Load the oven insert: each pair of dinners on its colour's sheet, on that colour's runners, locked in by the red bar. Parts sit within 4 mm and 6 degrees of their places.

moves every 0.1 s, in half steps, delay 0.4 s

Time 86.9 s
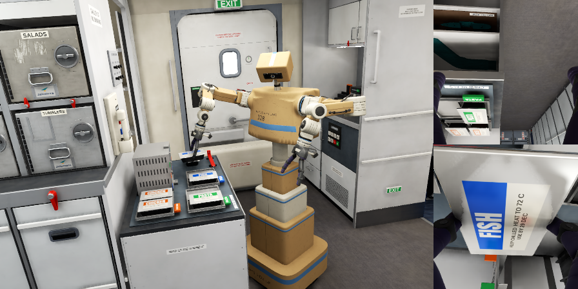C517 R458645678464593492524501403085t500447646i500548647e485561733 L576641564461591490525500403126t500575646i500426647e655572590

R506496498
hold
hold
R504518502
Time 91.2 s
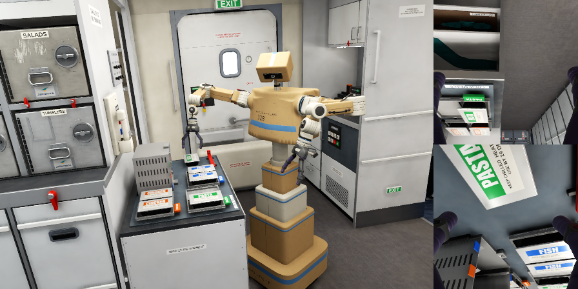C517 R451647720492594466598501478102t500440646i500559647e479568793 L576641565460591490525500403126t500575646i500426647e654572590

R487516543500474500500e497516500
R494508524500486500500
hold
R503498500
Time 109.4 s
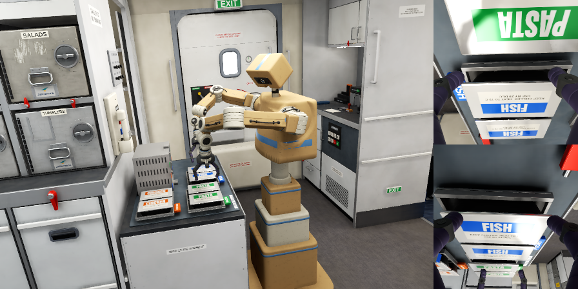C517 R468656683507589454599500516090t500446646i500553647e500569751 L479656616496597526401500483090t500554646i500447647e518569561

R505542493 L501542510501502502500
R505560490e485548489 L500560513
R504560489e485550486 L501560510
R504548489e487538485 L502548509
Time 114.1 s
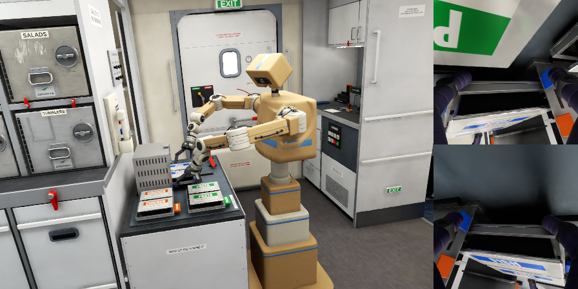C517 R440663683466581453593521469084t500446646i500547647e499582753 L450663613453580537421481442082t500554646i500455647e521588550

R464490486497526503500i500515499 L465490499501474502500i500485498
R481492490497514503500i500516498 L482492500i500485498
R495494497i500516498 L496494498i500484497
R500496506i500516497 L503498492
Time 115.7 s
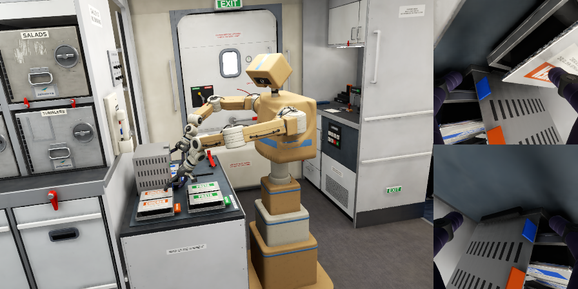C517 R422662688444578472574531440092t500446646i500554647e496583746 L436663603438578513448472420091t500554646i500446646e517589558

R504496499
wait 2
R529494504497502500500 L516478491
R555492506494502500500t500499500i500498500 L533460480500502500500
R569494494484504500500t500504500i500492500 L559460468502512499500
R570502477473508499500t500501500i500496500 L581472460505520493500
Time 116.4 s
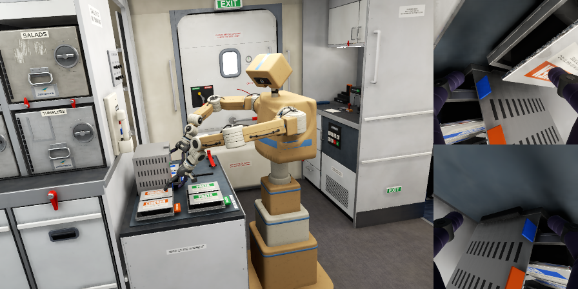C517 R423661688444578472574531440091t500446646i500553647e496583746 L435663603438578513448472420090t500554646i500447647e517589559

R565506465465510499500t500499500i500503500e520530533 L590482455505524490500
R558506461463510500500t500498500i500505500 L593486452505526490500
R556508452464512501500 L596486452505528490500e565484419
R556508442466514503500 L596486452505530490500e574484424
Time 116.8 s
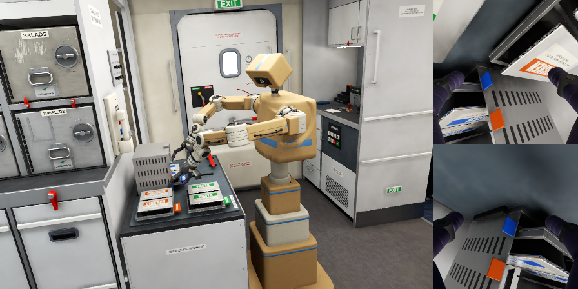C517 R433661687444576467572526436085t500448646i500549647e499584753 L444656599440578516443472422090t500554646i500447647e521585550

R545506427472520508500 L588490449507530489500
R537506413476524512500 L581494441507532489500
R529504402482528516500 L566498433507534489500
R525504400487530516500e472560390 L554502428507534489500
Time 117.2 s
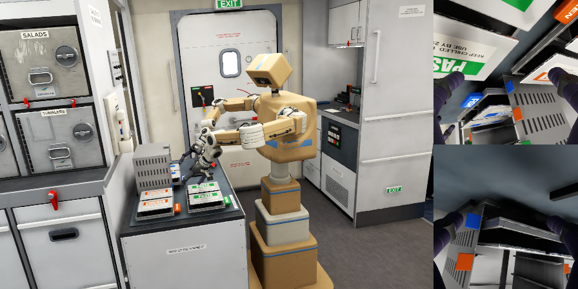C517 R445663677440565454566509425090t500446646i500553647e503591759 L463654589449581529429478433090t500554646i500447647e533582531

R519502418492524512500 L536506425507534486500
R514500443493518511500 L523510422505534488500
R508500472 L516510423507534489500
R503498492 L514510427507532489500
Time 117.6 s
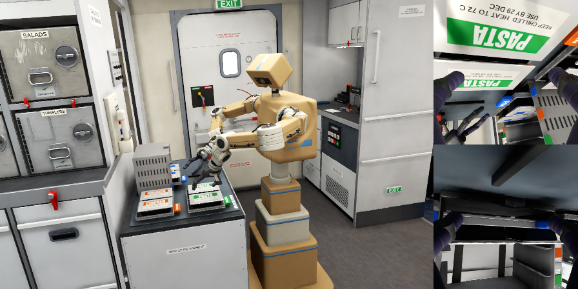C517 R451664659427553457551501414090t500446646i500553647e500604749 L478653577462582543414486451090t500554646i500447647e549581519

L512506440505528490500
L509504458503520495500
L505500478500512497500
hold
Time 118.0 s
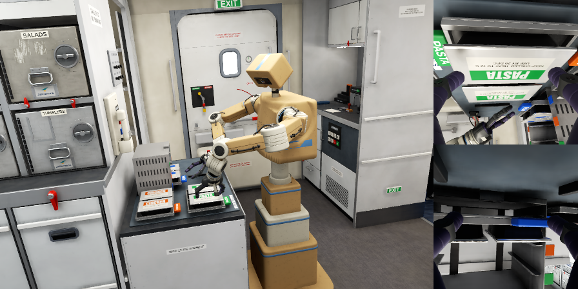C517 R453664649419547464541501409090t500446646i500553647e496609732 L483656560481582554404496472090t500554646i500447647e552580517

hold
hold
hold
hold
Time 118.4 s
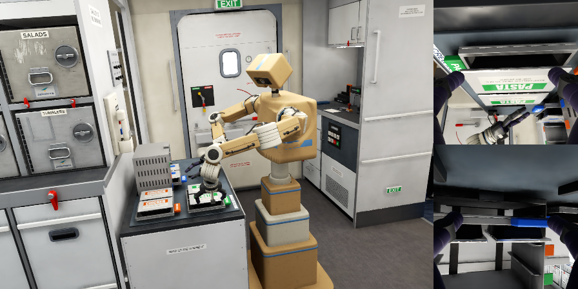C517 R453664648419547464541501409090t500446646i500553647e496609731 L485657552491581557401500485090t500554646i500447647e546579521

R501498504 L502498506
R501500507 L501498507
hold
hold
hold
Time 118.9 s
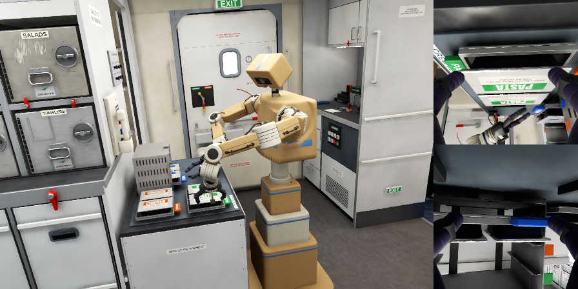C517 R453664648420547464541501409090t500446646i500553647e496609731 L485657552491582557401500485090t500554646i500447647e545579521

R489496499
R476496497499502498500
R469500498
R467498499
R462498498
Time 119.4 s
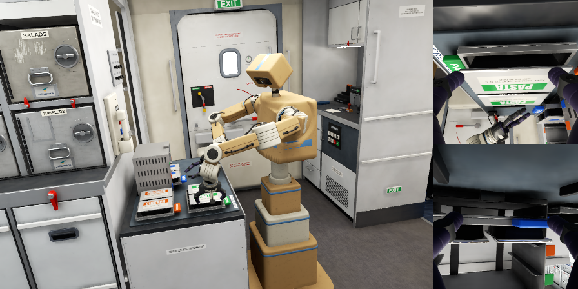C517 R453665649420547464541501409090t500446646i500553647e496609732 L484657553491582557401500485090t500554646i500447647e545579521

R455496496
R454496495
R459496495498502501500
R469498498
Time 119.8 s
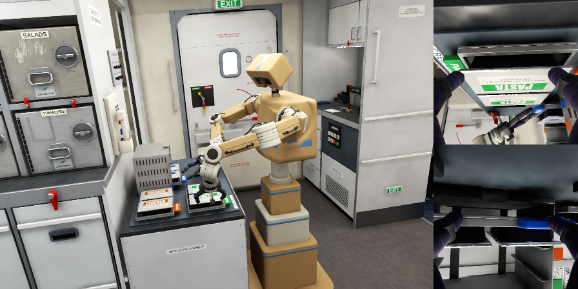C517 R447665648420547464541500409091t500446646i500554647e497611732 L484657553491582557401500485090t500554646i500447647e545579521

R479498500i500499500
hold
R498494501
R507482502
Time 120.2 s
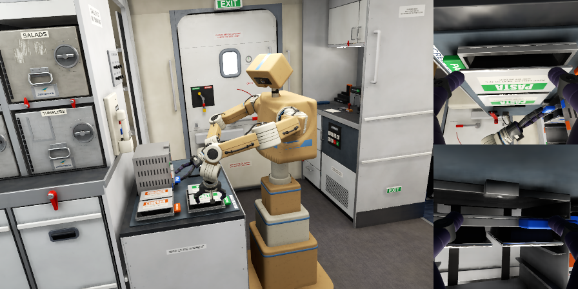C517 R437665647419547464540500408091t500446646i500554647e497612730 L484657553491582557401500485090t500554646i500447647e545579521

R513470502
R503472500500512506500e496492483
R487482498496526511500
R479490494496532514500
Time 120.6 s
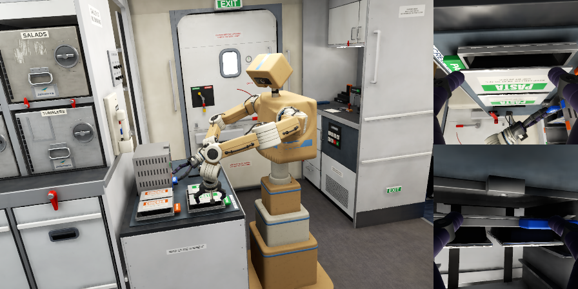C517 R434665646419547465540500408091t500446646i500554647e497612729 L484657553491582557401500485090t500554646i500447647e545579521

R479496494496530514500
R483496496496522511500
R486496499498514507500
R487496500498508504500
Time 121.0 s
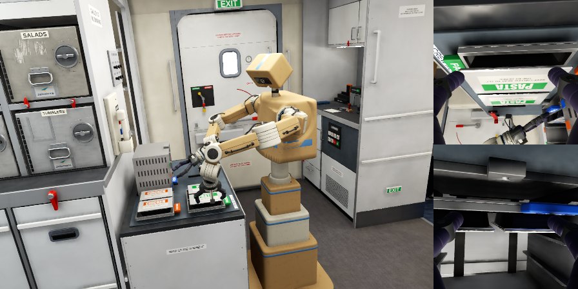C517 R434660646415544471532500405091t500446646i500553647e496611726 L485657553491582557401500485090t500554646i500447647e545579521

R490498501
hold
R497498503
hold
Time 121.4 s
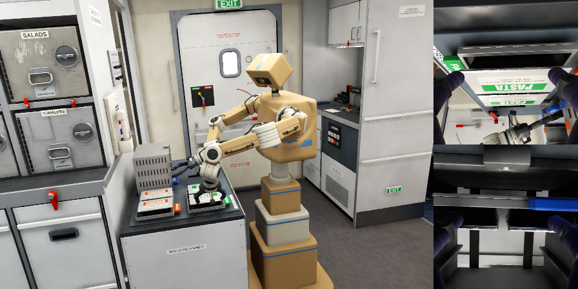C517 R429659645408536485516500401091t500446646i500553647e497612716 L484657553491582557401500485090t500554646i500447647e545579521

hold
R503496503
hold
R508496503
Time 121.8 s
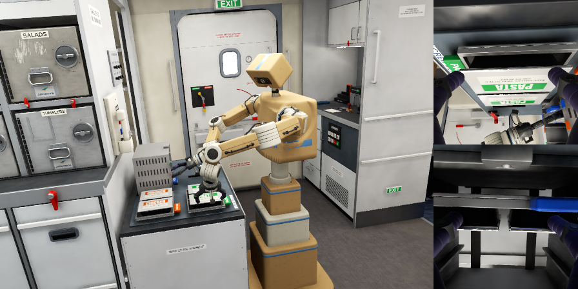C517 R428660645408536487514500401091t500446646i500553647e497613714 L484657553491582557401500485090t500554646i500447647e545579521

R529496507502496499500
R556496510505490496500
R570496506507478496500
R571496500510470494500
R556494492512466492500
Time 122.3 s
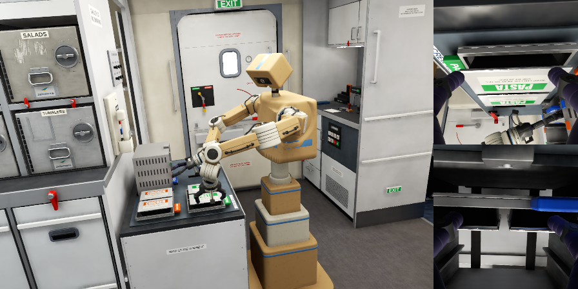C517 R428659645408536486514500401091t500446646i500553647e497613715 L484657553491582557401500485090t500554646i500447647e545579521

R544494484512464490500
R534494481512464490500
R531494481512464490500
R530494482511464491500e500492521
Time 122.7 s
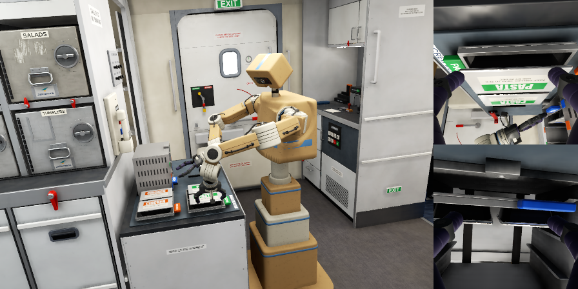C517 R440659645411540476528504404091t500446646i500553647e495609722 L485657553491582557401500485090t500554646i500447647e545579521

R528496481511464491500
R530494480513464491500
R528492481513464491500
R527494482512464490500
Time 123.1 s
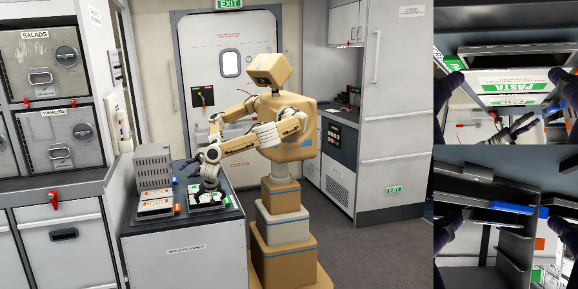C517 R448659641423548459551509415091t500446646i500553647e496610730 L484657553491582557401500485090t500554646i500447647e545579521

R526494481512464490500
R527494479512464490500
R527492479512464490500
R526492481512464490500
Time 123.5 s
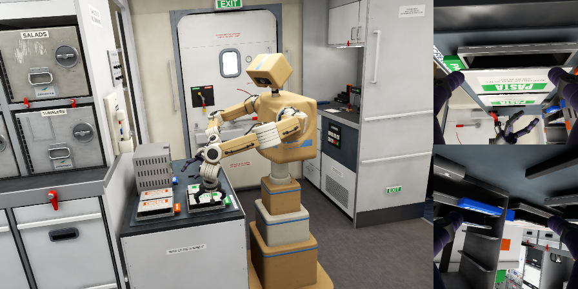C517 R455658636438557446572513432091t500446646i500553647e495606732 L484657553491582557401500485090t500554646i500447647e545579521

R526494481512466492500
R526492481512466492500
R526494481513464491500
R526494481512464490500
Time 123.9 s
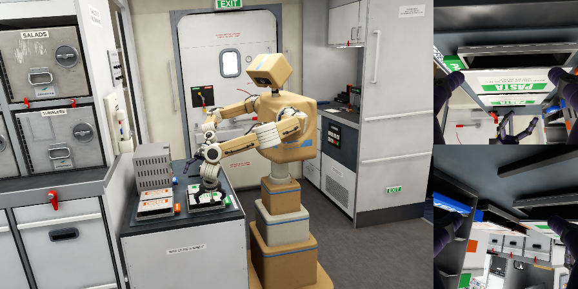C517 R460658631458566437588512454091t500446646i500553647e493600731 L484657553491582557401500485090t500554646i500447647e545579521

R526494481512464490500
R527494479513464491500
R526494481512466492500
R523494483509472492500
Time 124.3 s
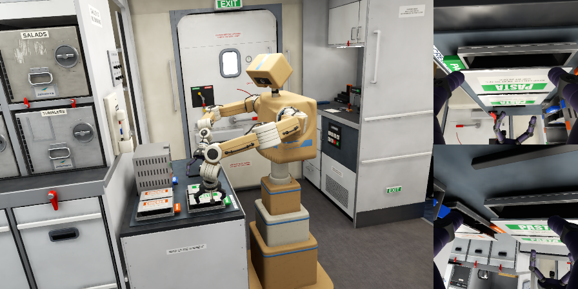C517 R466657626479574436597509479091t500446646i500553647e492595725 L484657553491582557401500485090t500554646i500447647e545579521

R517494489508478494500
R509494495
hold
hold
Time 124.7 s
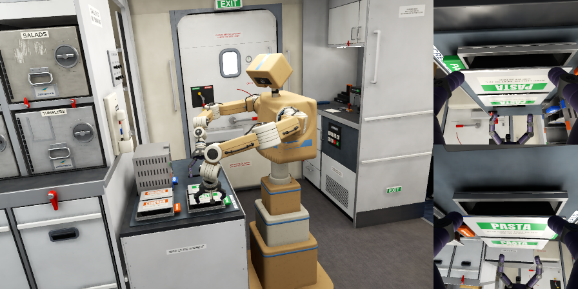C517 R471657622500580440600503505091t500446646i500553647e491590715 L484657553491582557401500485090t500554646i500447647e545579521

R504514499500498500500 L501510510
R506532495 L499526517
R507542489 L498540523
R505542485501500502500 L500540521
